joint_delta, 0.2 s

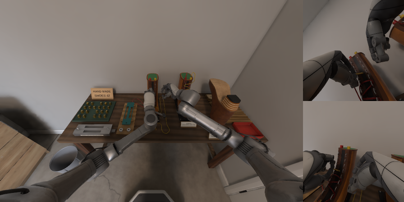R joints 35 38 -41 109 16 -42 70, 713 -77 167, 33 57 -75, 90 5 44, 6, tips 17 35 122, 18 67 124, 7 47 80, -11 44 71. L joints 30 10 -47 86 -72 -59 90, 714 10 170, 91 9 -41, -41 -3 -91, 0, tips 19 -45 123, 19 -58 125, 7 -47 71, -11 -45 63. Torso joints 673. Base. Head 0 42. Camera 139 -1 618, 74 0 -67, 0 -100 0

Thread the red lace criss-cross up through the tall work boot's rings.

R498497502500494499501499t500500500i500499500m500500500r500500500 L500500500498497500506500t501493497i501506497m500500500r500500500 B500500500
